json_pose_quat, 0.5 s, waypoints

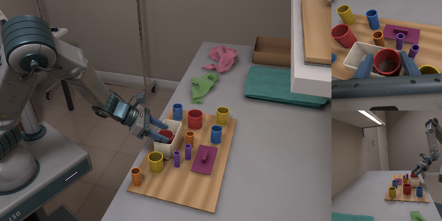R 346 414 97, 60 55 -58, 67 -74 -1, 57. Camera 877 -156 761, -55 60 -59, 76 65 -4
{"arm": {"position": [0.346, 0.414, 0.097], "rotation": [0.167, -0.831, -0.320, -0.424], "gripper": 0.057}}

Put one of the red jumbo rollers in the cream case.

{"arm": {"position": [0.346, 0.414, 0.096], "gripper": 0.072}}
